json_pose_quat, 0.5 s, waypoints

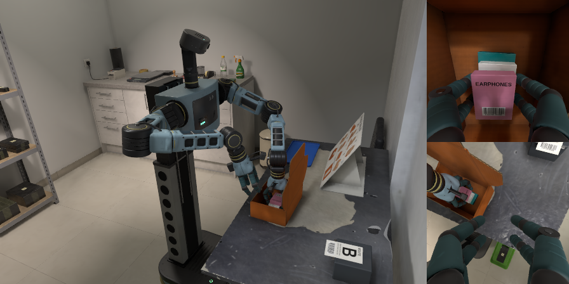R 440 -218 232, 24 25 -94, 45 -88 -12, 39, tips 18 -27 132, 19 28 131, -19 28 131, -19 -28 132. L 458 -1 25, 0 0 -100, -100 0 0, 56, tips 19 33 131, 19 -39 131, -19 -41 131, -19 31 131. Base. Camera 852 -1106 856, -49 77 -41, 86 51 -7
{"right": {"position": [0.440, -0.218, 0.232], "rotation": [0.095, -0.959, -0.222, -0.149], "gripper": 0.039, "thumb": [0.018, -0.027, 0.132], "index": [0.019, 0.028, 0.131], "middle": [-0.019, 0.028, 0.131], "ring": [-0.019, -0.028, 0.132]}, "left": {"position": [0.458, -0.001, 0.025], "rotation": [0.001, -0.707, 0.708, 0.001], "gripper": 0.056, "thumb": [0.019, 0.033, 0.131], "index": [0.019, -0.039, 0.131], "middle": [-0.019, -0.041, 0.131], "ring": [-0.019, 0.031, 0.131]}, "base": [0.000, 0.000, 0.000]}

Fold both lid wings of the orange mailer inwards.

{"right": {"position": [0.470, -0.217, 0.241], "rotation": [0.134, -0.842, -0.522, -0.039], "gripper": 0.000, "thumb": [0.018, -0.004, 0.125], "index": [0.019, -0.002, 0.122], "middle": [-0.019, -0.002, 0.122], "ring": [-0.019, 0.004, 0.121]}, "left": {"position": [0.440, 0.032, 0.135], "gripper": 0.065, "thumb": [0.019, 0.041, 0.131], "index": [0.019, -0.040, 0.131], "ring": [-0.019, 0.041, 0.131]}}
